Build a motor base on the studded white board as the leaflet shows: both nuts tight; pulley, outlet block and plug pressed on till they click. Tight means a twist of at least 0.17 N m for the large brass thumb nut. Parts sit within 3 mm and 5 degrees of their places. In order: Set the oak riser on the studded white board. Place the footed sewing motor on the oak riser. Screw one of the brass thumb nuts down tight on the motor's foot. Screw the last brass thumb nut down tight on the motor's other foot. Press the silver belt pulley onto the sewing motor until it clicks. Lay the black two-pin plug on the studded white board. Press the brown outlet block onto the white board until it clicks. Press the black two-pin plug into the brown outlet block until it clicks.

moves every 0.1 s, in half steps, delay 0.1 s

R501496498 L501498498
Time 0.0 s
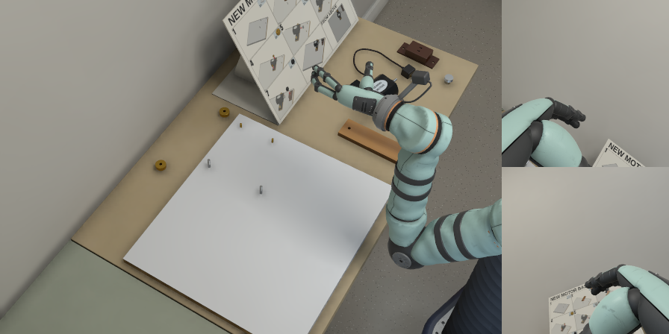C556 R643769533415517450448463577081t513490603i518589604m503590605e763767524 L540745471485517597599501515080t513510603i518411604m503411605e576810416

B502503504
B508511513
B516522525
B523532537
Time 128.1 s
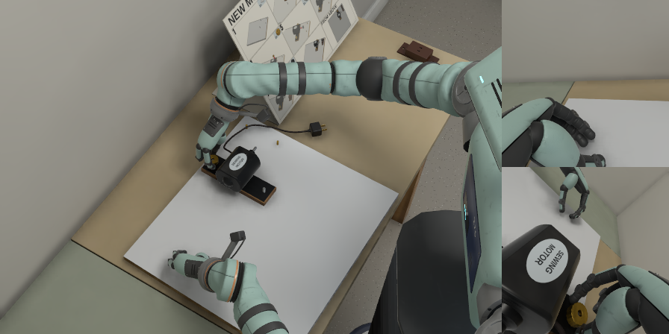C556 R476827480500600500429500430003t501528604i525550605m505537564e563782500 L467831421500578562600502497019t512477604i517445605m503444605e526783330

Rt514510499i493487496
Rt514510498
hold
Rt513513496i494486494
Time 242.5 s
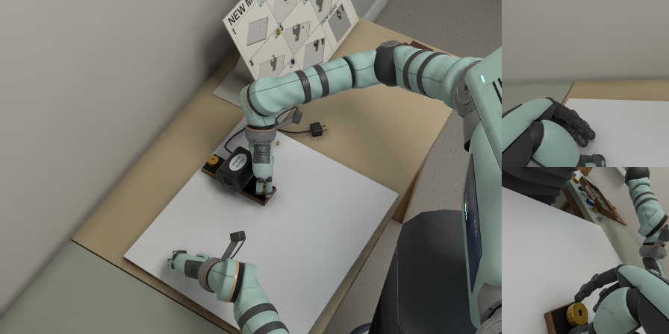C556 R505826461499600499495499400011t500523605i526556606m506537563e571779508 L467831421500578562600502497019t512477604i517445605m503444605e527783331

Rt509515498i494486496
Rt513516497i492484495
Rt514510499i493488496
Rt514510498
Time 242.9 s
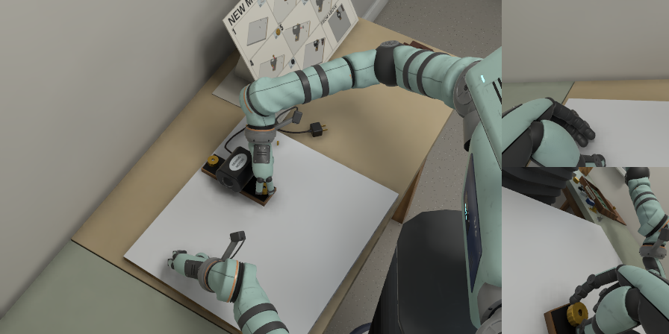C556 R505826461499600499495499400000t501531604i525550605m506537563e571779508 L467831421500578562600502497019t512477604i517445605m503444605e527783330

Rt514511497i493488495
Rt514513496 Lm496481505
Rt513514495i494486494
Rt512516494
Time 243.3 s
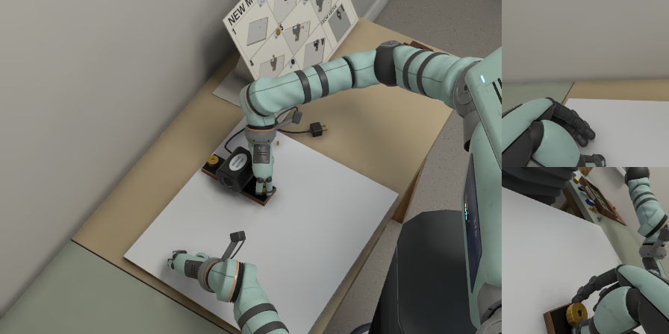C556 R505826461499600499495499400006t505527605i522553606m506537563e571779508 L467831421500578562600502497019t512477604i517445605m503444605e527783331

Rt511517493i495484493
Rt510518493
Rt509519493i498483494
Rt502499500i498501500
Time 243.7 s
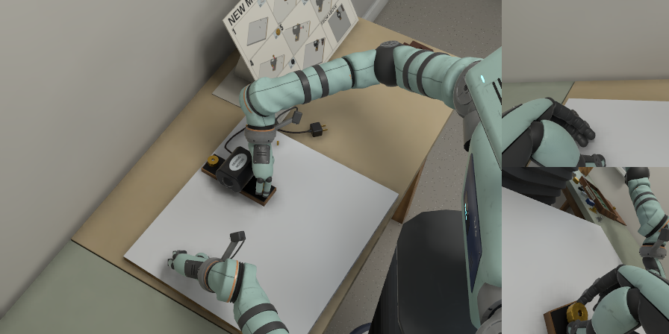C556 R505826461499600499495499400009t513525605i514555605m506537563e571779507 L467831421500578562600502497019t512477604i517445605m503444605e527783331

Rt501496500i499504500
Rt500496500i500505500
Rt496497500i504503500
Rt490501500i510500500
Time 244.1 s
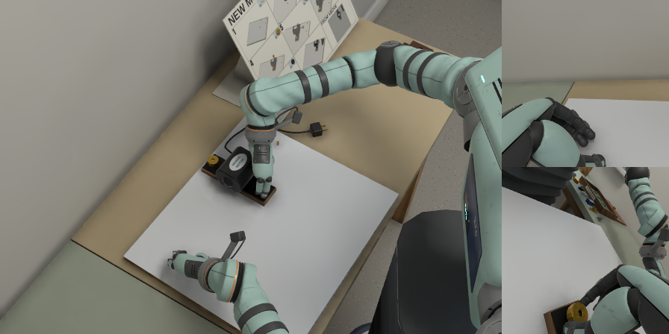C556 R505826461499600499495499400015t514521605i512560606m506537563e571779508 L467831421500578562600502497019t512477604i517445605m503444605e527783331

Rt485505500i513495500
Rt487507499i512493499
Rt495509499i504492499
Rt506513499i496488498
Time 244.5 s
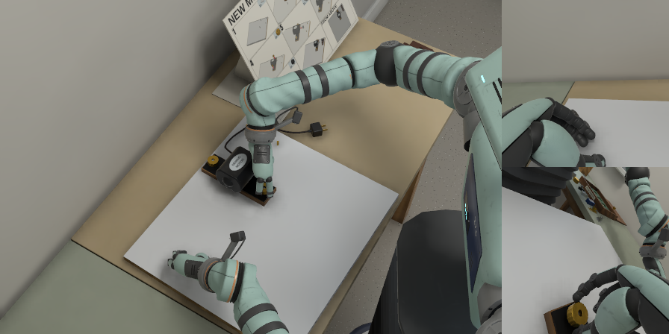C556 R505826461499600499495499400010t500524605i526556605m506537563e571779508 L467831421500578562600502497019t512477604i517445605m503444605e527783331

Rt513516498i492484496
Rt515511499i493488496
hold
Rt514511498i494488495
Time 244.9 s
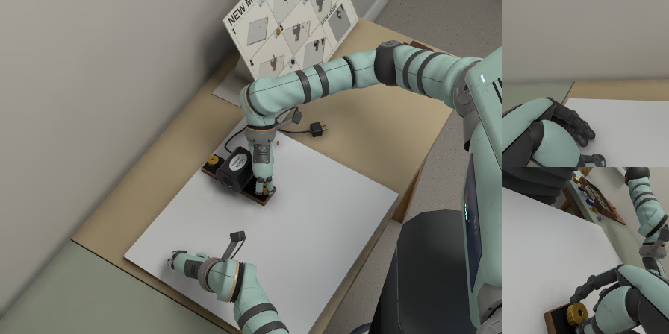C556 R505826461499600499495499400001t501530605i525550605m506537563e571779508 L467831421500578562600502497019t512477604i517445605m503444605e527783331

Rt513513496i494487494
Rt513514495
Rt512515494i494485494
Rt512517493
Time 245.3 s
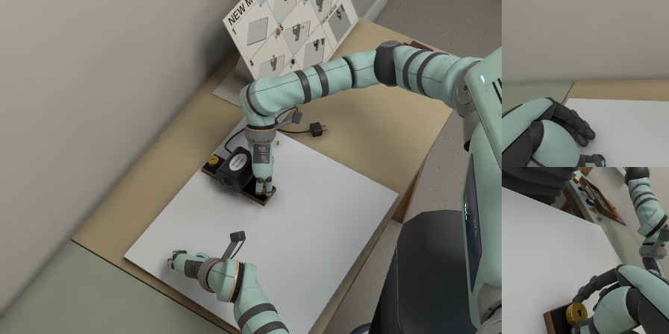C556 R505826461499600499495499400007t506526605i520554606m506537563e571779508 L467831421500578562600502497019t512477604i517445605m504444605e527783331

Ri496484494
R498500501 Lm495481505
Rt503500500i497501500
Rt501497500i499503500
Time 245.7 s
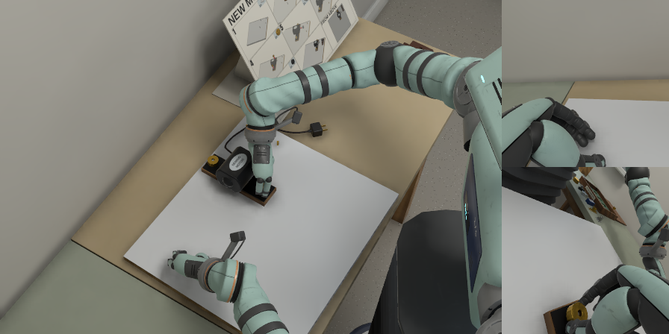C556 R505826461499600499495499400009t513525605i513556605m506537563e571779507 L467831421500578562600502497019t512477604i517445605m503444605e527783331

Rt501496500i500505500
Rt498497499i502503499
Rt492499499i507501499
Rt487503500i512497500
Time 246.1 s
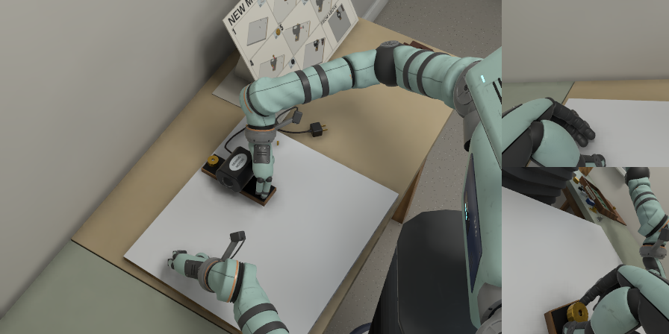C556 R505826461499600499495499400015t513521605i514560605m506537563e571779508 L467831421500578562600502497019t512477604i517445605m503444605e527783331

Rt486506500i513494500
Rt492508500i508492500
Rt502511499i500489498
Rt510515498i493485496
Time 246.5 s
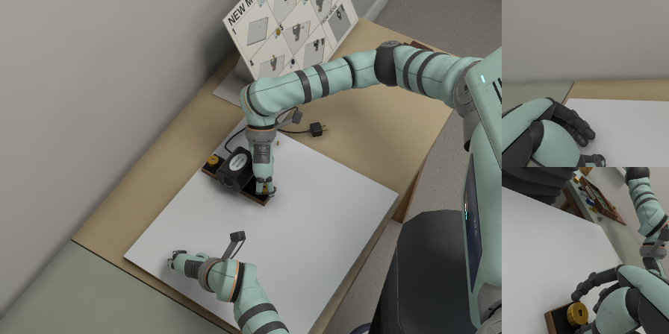C556 R505826461499600499495499400006t498527605i527553605m506537563e571779508 L467831421500578562600502497019t512477604i517445605m503444605e527783331

Rt513516497i492484495
Rt514510499i493488496
Rt514510498
Rt514511497i492488494
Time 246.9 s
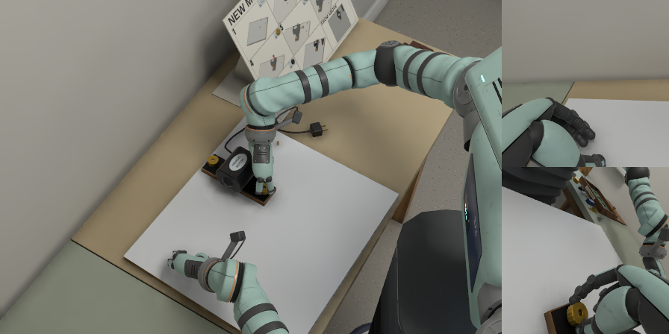C556 R505826461499600499495499400002t502529605i525550605m506537563e571779508 L467831421500578562600502497019t512477604i517445605m503444605e527783331

Rt514513496
Rt513515495
Rt512517494i495485494
Rt511517493
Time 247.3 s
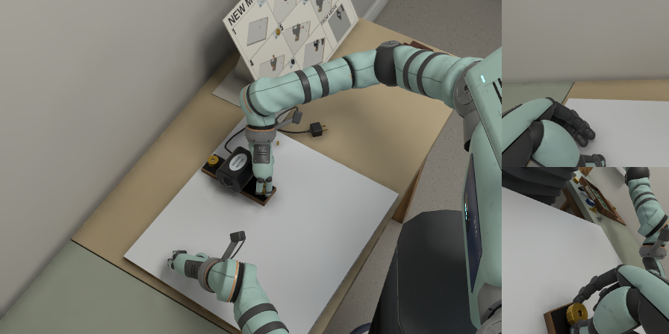C556 R505826461499600499495499400007t507526605i520554605m506537563e571779508 L467831421500578562600502497019t512477604i517445605m503444605e527783331

Rt510518493
Rt508519493i499483494 Lm496481505
Rt502499500i497502500
Rt501495500i498505500
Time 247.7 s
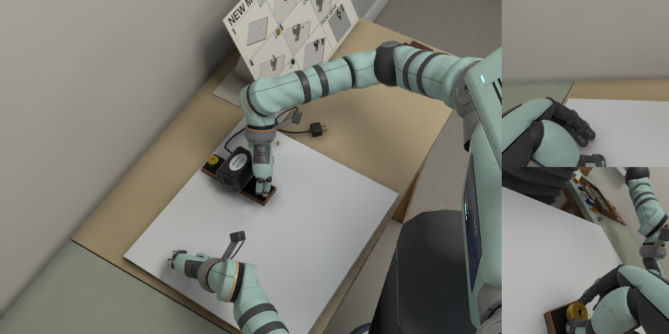C556 R505826461499600499495499400009t514525605i513556605m506537563e571779507 L467831421500578562600502497019t512477604i517445605m503444605e527783331

Rt499496500
Rt495497500i505502500
R498500499t489501500i511499500
Rt486505500i514495500
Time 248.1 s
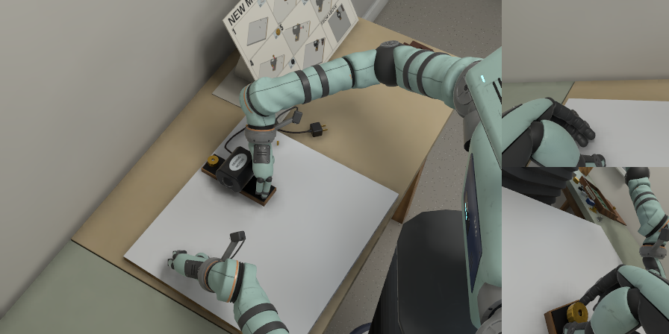C556 R505826461499600499495499400016t511520605i515560606m506537563e571779508 L467831421500578562600502497019t512477604i517445605m503444605e527783331

Rt489508499i510493499
Rt497510499i502491499
Rt507514498i495487497
Rt513516497i492484495
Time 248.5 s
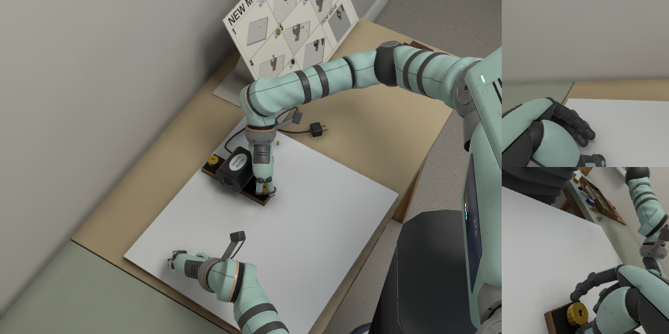C556 R505826461499600499495499400005t499527605i527553605m506537563e571779507 L467831421500578562600502497019t512477604i517445605m503444605e527783331

Rt515510499i494488496
Ri493488496
Rt514511497i493488495
Rt513513496
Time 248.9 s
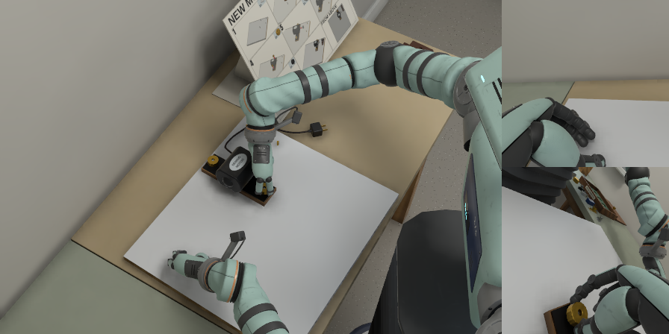C556 R505826461499600499495499400004t504528605i523552606m506537563e571779507 L467831421500578562600502497019t512477604i517445605m503444605e527783331

Rt512515495i494486494
Rt512516494
Rt512517493
Ri497483494 Lm495481505
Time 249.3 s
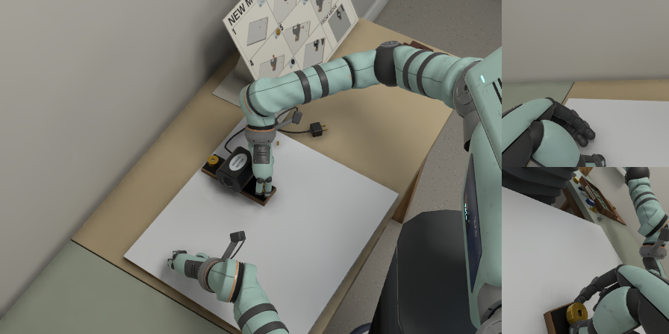C556 R505826461499600499495499400008t509525605i517555606m506537563e571779507 L467831421500578562600502497019t512477604i517445605m504444605e527783331

hold
Rt502500500i497501500
Rt500497500i500504500
Rt500496500i500505500
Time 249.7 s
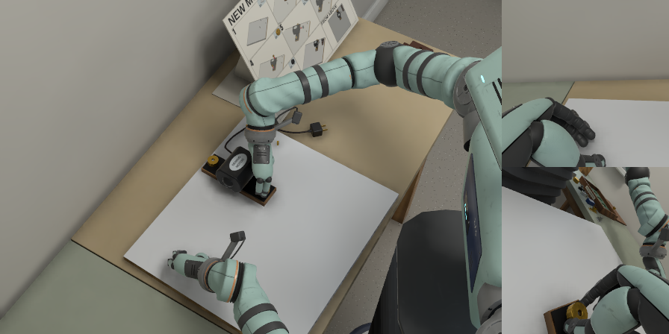C556 R505826461499600499495499400011t514524605i512557606m506537563e571779507 L467831421500578562600502497019t512477604i517445605m503444605e527783331

Rt497497499i503503499
Rt491500499i509500499
Rt486504500i513496500
Rt486507500i512493500
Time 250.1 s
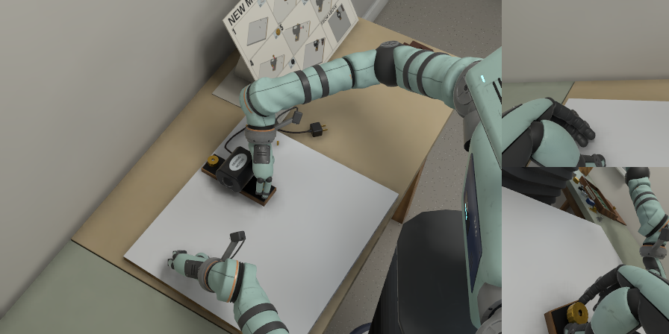C556 R505826461499600499495499400015t508521604i518560605m506537563e571779507 L467831421500578562600502497019t512477604i517445605m503444605e527783331

Rt494508500i506492500
Rt504512499i498489498
Rt511516498i492485496
Rt513516497i492485495
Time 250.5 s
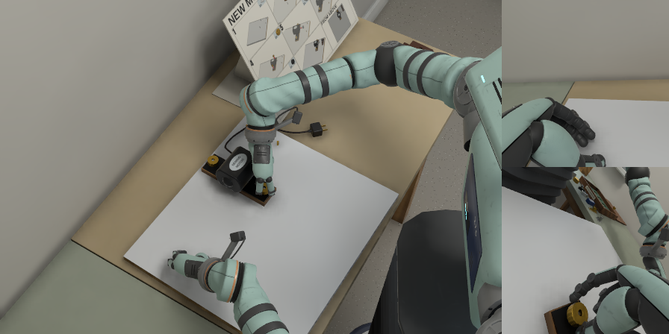C556 R505826461499600499495499400001t500530605i526550605m506537563e571779507 L467831421500578562600502497019t512477604i517445605m503444605e527783331

Rt514510499i493488496
Rt515510498i494488495
Rt514511496i493488494
Rt513514495
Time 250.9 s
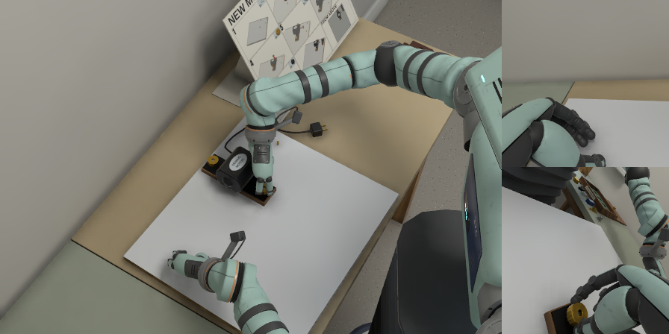C556 R505826461499600499495499400004t504528605i523552606m506537563e571779507 L467831421500578562600502497019t512477604i517445605m503444605e527783331

Rt512515494
Rt511517494i496485494
Rt510518493i496484494 Lm496481505
Rt509518493
